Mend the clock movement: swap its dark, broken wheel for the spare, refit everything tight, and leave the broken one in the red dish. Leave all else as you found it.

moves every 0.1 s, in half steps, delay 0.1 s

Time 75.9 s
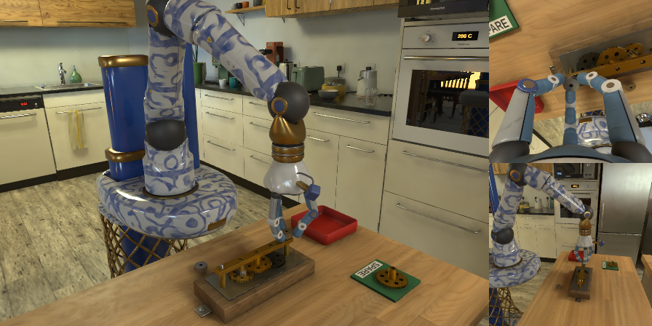C518 R514588409500600500401500514022t500481647i517510648m484509647e457483449

R500500500500490500500t500504498i492495496m506497497
R500500500500448500500t500505497i489493495m508495495e487506487
R500500500500406500500i491494496m508496496
R500500500500388500500t500506498
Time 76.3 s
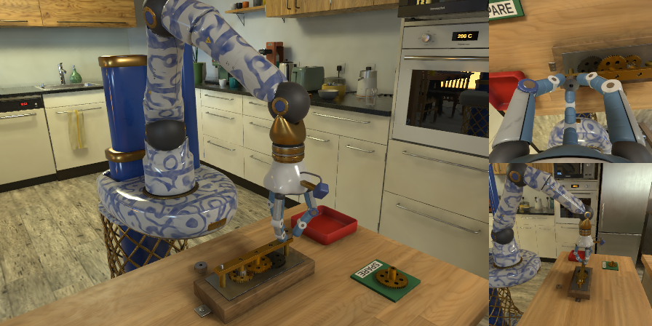C518 R514589409500600500401500486020t500482646i516510647m484508647e456484448

R500500500500384500500t500507497i491493495m510496495e478512475
R500500500500384500500t500508497i490492495m512496495
R500500500500382500500t500508496m512496494e476516471
R500500500500382500500
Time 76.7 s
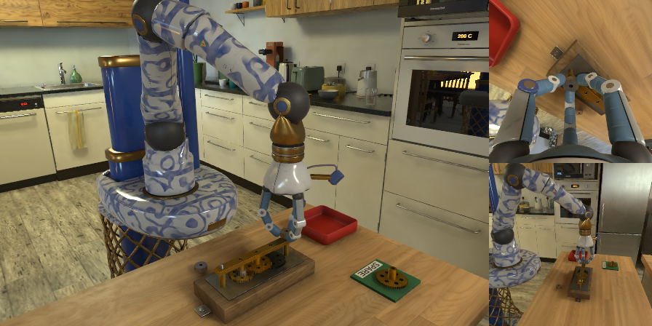C518 R514588409500600500458500409020t500482646i515510647m484508646e450487441

R501500498501384498500
R501500498500384500500e474524468
R501500498500382500500
R500500500502384501500
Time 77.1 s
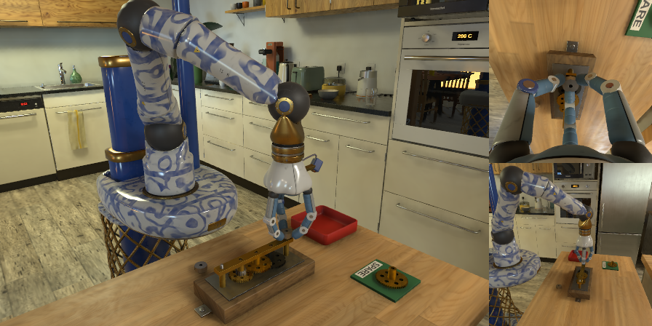C518 R514588409500600500534500406020t500482646i515509646m484508646e446490436

R500500500502384501500e476530464
R503500499500384500500
R500500500500384500500e478534468
R502500501500384500500
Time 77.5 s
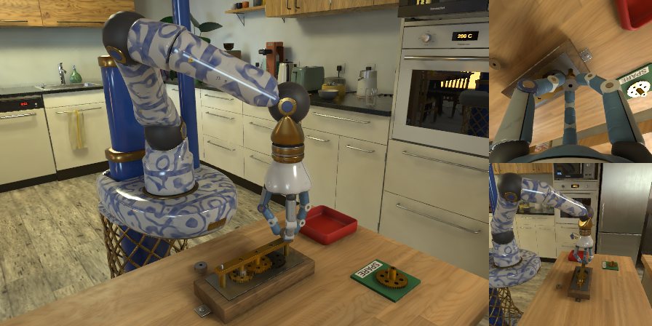C518 R514588409500600500594500467020t500482646i515509647m484508646e441496429

R502500501502384501500e481540468
R500500500502382501500
R500500500500382500500
R502500501500384500500e486538474
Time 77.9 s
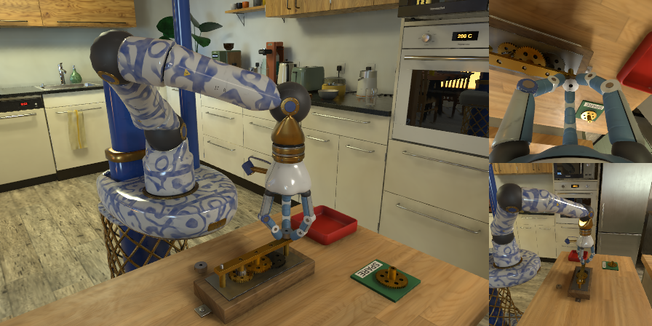C518 R514588408500600500585500553020t500482646i516509647m484508646e437505422

R502500501500384500500
R502500501502384501500e490540476
R501500503500384500500
R499500502500384500500e492538480
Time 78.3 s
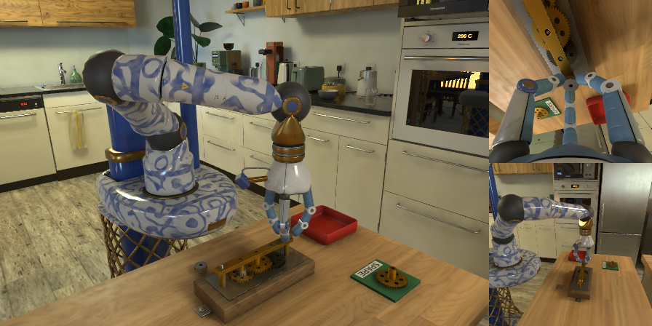C518 R515588408500600500513500599020t500482646i516509647m484508646e435513417

R499500502500382500500
R500502500502382501500e497538483
R499500502502392501500m512497495
R499500502500434500500
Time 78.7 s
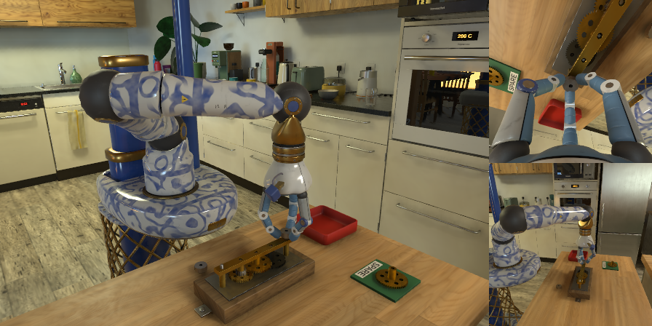C518 R515588408500600500432500573020t500482646i516509647m484508646e433521413

R499502502500476500500
hold
hold
R499500502500504500500t500506497i492494496m509498496
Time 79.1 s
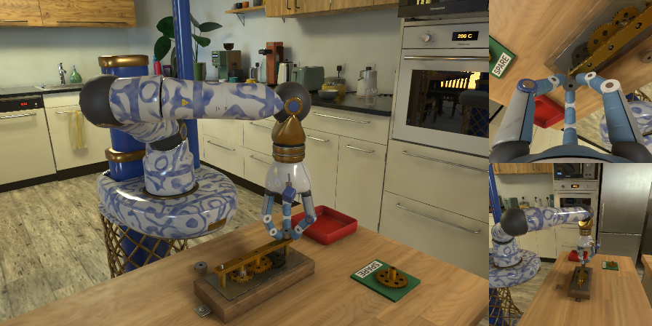C518 R515588409500600500418500557020t500482646i516509647m485508646e433524412

Rt500502499i497498499m503499499
Rt500499500i500501500m499500500
R500500500500512500500t500499500i501501500m499501500
R500500500500552500500t500499500i502501500m498501500e501492503
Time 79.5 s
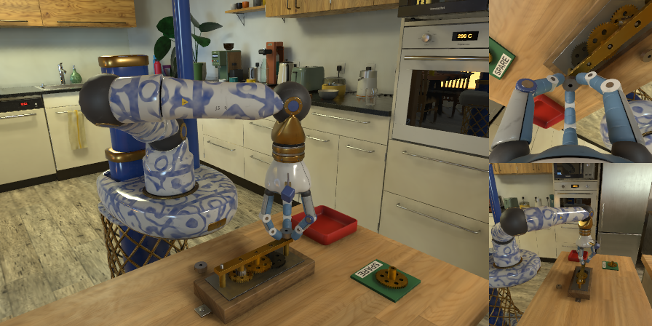C518 R514588409500600500420500560022t500480646i517509647m483508646e433523412

R500500500500594500500t500498500i502502500m498502500
R500500500500612500500t500498500m498501500
R500500500500616500500e503466517
R500500500500616500500i502501500m499501500
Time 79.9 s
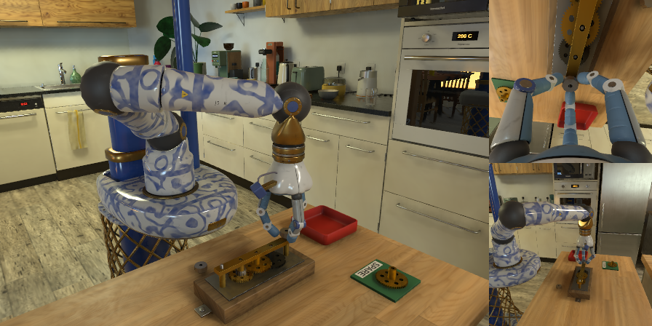C518 R514588409500600500477500597027t500478646i519511647m481510646e434518414

R501498498498618499500t500499500m499501500e508464520
R502498501497618501500
R500498500500618500500m499501500e511462522
R500498500500616500500
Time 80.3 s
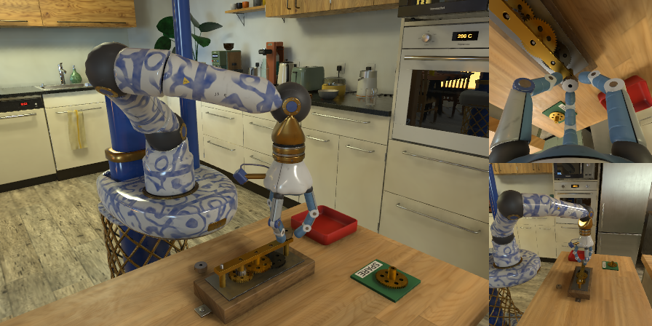C518 R515588409500600500570500571030t500477646i521512647m480511646e436508420

R500498500500616500500e512464525
R500498500500616500500
R500500500500616500500
R500500500500616500500e517466528
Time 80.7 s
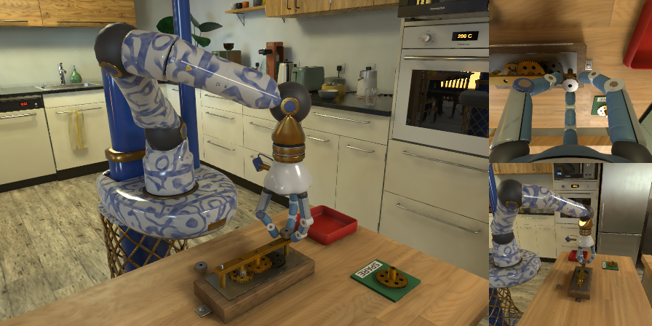C518 R514588409500600500600500502030t500477646i521512647m480511646e438502425

R500498500500616500500
R500498500500616500500e520470531
R500498500498616499500
R500500500498616499500e520474531
